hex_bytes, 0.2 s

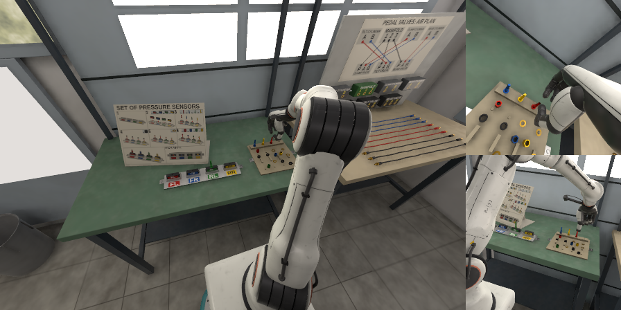R 221 563 729, -1 100 1, -24 -1 97, 9, tips 24 45 155, 25 89 156, 9 61 105, -14 57 94, -31 55 85. Base. Camera 1492, 0 70 72, 100 0 0

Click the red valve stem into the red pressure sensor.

7FD803878800800800EEE800800800800800800800800800800800800800800800800800800
